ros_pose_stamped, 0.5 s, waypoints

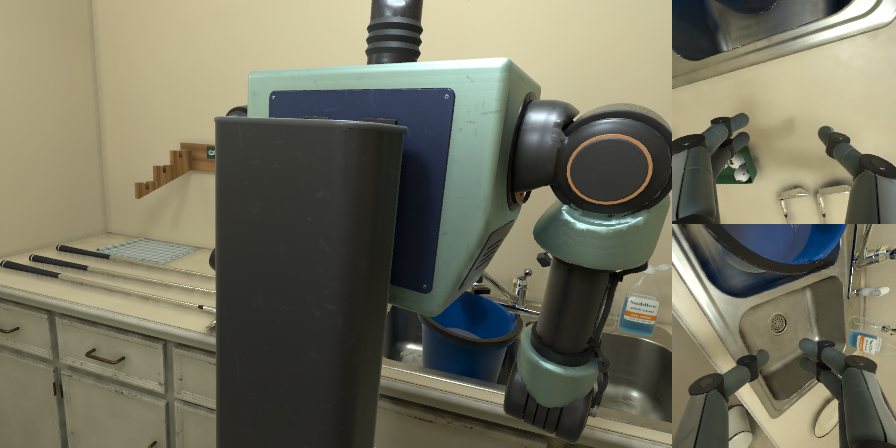R 519 -232 193, 50 1 -87, 87 1 50, 32, tips 0 -25 145, 12 24 146, -12 24 146. L 484 343 139, 17 1 -99, -99 0 -17, 76, tips 0 47 146, 12 -46 146, -12 -46 147. Base. Camera -401 -249 510, 81 55 -21, 57 -82 6
right_pose: {position: {x: 0.5188, y: -0.2319, z: 0.1928}, orientation: {x: 0.680, y: 0.686, z: 0.186, w: 0.181}}
right_gripper: {position: 0.0319}
right_thumb: {thumb_x: 0.0000, thumb_y: -0.0248, thumb_z: 0.1450}
right_index: {index_x: 0.0115, index_y: 0.0242, index_z: 0.1464}
right_middle: {middle_x: -0.0115, middle_y: 0.0241, middle_z: 0.1463}
left_pose: {position: {x: 0.4843, y: 0.3433, z: 0.1387}, orientation: {x: -0.706, y: 0.703, z: -0.058, w: 0.063}}
left_gripper: {position: 0.0758}
left_thumb: {thumb_x: 0.0000, thumb_y: 0.0468, thumb_z: 0.1458}
left_index: {index_x: 0.0115, index_y: -0.0459, index_z: 0.1464}
left_middle: {middle_x: -0.0115, middle_y: -0.0464, middle_z: 0.1465}
base: {forward: 0.0000, left: 0.0000, turn_left: 0.000}

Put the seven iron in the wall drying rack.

right_pose: {position: {x: 0.5181, y: -0.2282, z: 0.1940}, orientation: {x: 0.680, y: 0.686, z: 0.185, w: 0.183}}
right_index: {index_x: 0.0115, index_y: 0.0240, index_z: 0.1464}
right_middle: {middle_x: -0.0115, middle_y: 0.0247, middle_z: 0.1463}
left_pose: {position: {x: 0.4836, y: 0.3467, z: 0.1379}, orientation: {x: -0.706, y: 0.703, z: -0.060, w: 0.061}}
left_gripper: {position: 0.0762}
left_thumb: {thumb_x: 0.0000, thumb_y: 0.0467, thumb_z: 0.1458}
left_index: {index_x: 0.0115, index_y: -0.0463, index_z: 0.1464}
left_middle: {middle_x: -0.0115, middle_y: -0.0471, middle_z: 0.1466}
base: {forward: -0.0232, left: 0.1210, turn_left: 0.043}
